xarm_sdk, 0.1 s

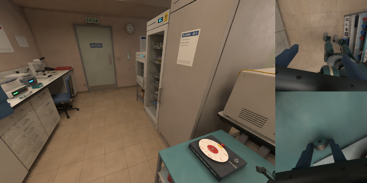R 274 -544 17, -7 0 -100, -7 -100 0, 42. L 260 290 553, 0 0 -100, 0 -100 0, 110. Base. Camera 122 -1 650, 91 -1 -41, -1 -100 0
right.set_servo_cartesian([273.9, -543.8, 17.3, 179.9, 4.2, -4.2])
right.set_gripper_position(325)
left.set_servo_cartesian([259.6, 290.0, 553.1, 180.0, -0.1, 0.0])
left.set_gripper_position(850)
base.move(0.0, 0.0, 0.0)

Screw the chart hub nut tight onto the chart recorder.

right.set_servo_cartesian([274.4, -543.8, 17.3, 179.7, 6.5, -4.2])
base.move(-0.1, 0.0, 0.0)
